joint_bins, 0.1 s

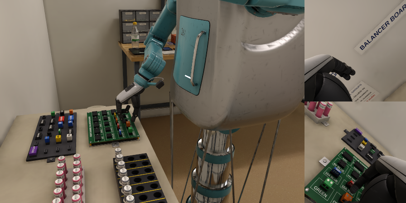R joints 14 52 -71 133 -10 -77 83, 271 -174 52, -1 5 -100, 100 -2 -1, 9, tips 15 30 124, 16 64 125, 7 43 74. L joints 99 -3 -56 73 48 -109 59, 517 -36 506, 0 0 -100, -100 0 0, 96, tips 15 12 123, 21 -106 124, 4 -106 125. Torso joints 445. Base. Camera 397 654 476, -23 -89 -39, -97 25 0

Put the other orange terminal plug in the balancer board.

132 133 132 130 137 131 126 24 128 128 128 128 128 128 128 128 128 128 128 128 128 128 128 128 255 128 128 128 128 128 128 128 128 128 128 128 128 128
